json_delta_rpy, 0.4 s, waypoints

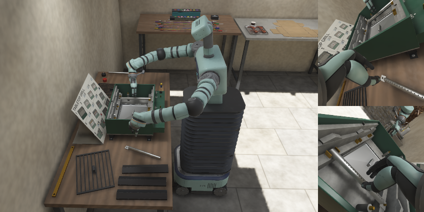R 538 -8 121, 0 2 -100, -5 100 2, 20, tips 12 22 105, 17 55 105, 3 55 105. L 502 417 132, 0 0 -100, -56 83 0, 12, tips 12 -22 104, 13 -57 106, 6 -37 62. Base. Camera 350 1564 1176, 1 -81 -59, -100 -2 1

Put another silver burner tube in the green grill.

{"right": {"position": {"x": -4.2, "y": -49.6, "z": 66.8}, "rotation": {"roll": -0.1, "pitch": -0.2, "yaw": -2.9}, "grip": 0.34, "thumb": {"thumb_x": 0.1, "thumb_y": -3.4, "thumb_z": 0.0}, "index": {"index_x": 0.0, "index_y": 3.4, "index_z": 0.0}, "middle": {"middle_x": 0.0, "middle_y": 4.5, "middle_z": 0.0}}, "left": {"position": {"x": -0.2, "y": -0.4, "z": 0.3}, "thumb": {"thumb_x": 0.2, "thumb_y": -0.8, "thumb_z": 0.0}, "index": {"index_x": 0.1, "index_y": 0.1, "index_z": 0.1}, "middle": {"middle_x": -0.1, "middle_y": 0.1, "middle_z": -0.5}}, "base": {"forward": -0.1, "left": -0.1, "turn_left": 0.0}}
